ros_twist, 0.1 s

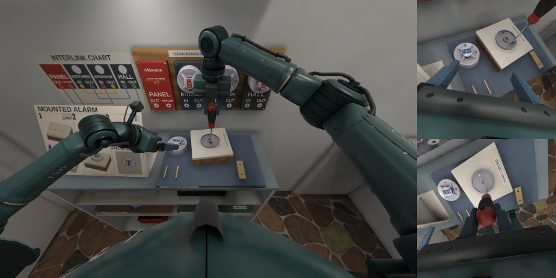R 536 -17 1069, 3 1 -100, -13 -99 -1, 33. L 463 155 994, 56 -42 -71, -59 -81 2, 105. Base. Head -1 45. Camera 110 -1 1351, 71 -1 -71, -1 -100 0

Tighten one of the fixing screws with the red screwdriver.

right_twist: {linear: {x: 0.003, y: -0.001, z: 0.000}, angular: {x: 0.07, y: 0.02, z: -2.25}}
right_gripper: {position: 0.000}
left_twist: {linear: {x: 0.000, y: 0.000, z: 0.000}, angular: {x: 0.00, y: 0.00, z: 0.00}}
left_gripper: {position: 0.105}
cmd_vel: {linear: {x: 0.000, y: 0.000}, angular: {z: 0.00}}
head: {pan: 0.00, tilt: 0.00}
